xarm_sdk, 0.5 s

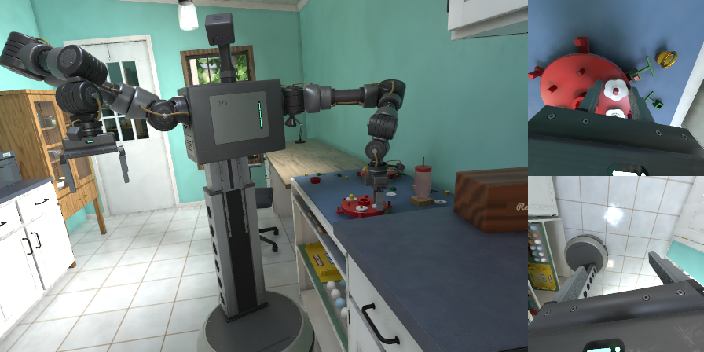R 316 -471 309, 0 0 -100, 0 -100 0, 110. L 391 396 58, 0 1 -100, 83 -56 0, 48. Base. Camera 1171 -406 481, -88 40 -25, 44 89 -10
right.set_servo_cartesian([315.8, -470.6, 309.0, -180.0, 0.0, 0.0])
right.set_gripper_position(850)
left.set_servo_cartesian([390.9, 395.6, 58.3, -179.9, -0.3, 55.9])
left.set_gripper_position(367)
base.move(0.0, 0.0, 0.0)

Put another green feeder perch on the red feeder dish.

right.set_servo_cartesian([316.0, -470.6, 309.1, -180.0, 0.0, 0.0])
left.set_servo_cartesian([385.3, 407.1, 84.1, -180.1, -0.3, 58.8])
left.set_gripper_position(228)
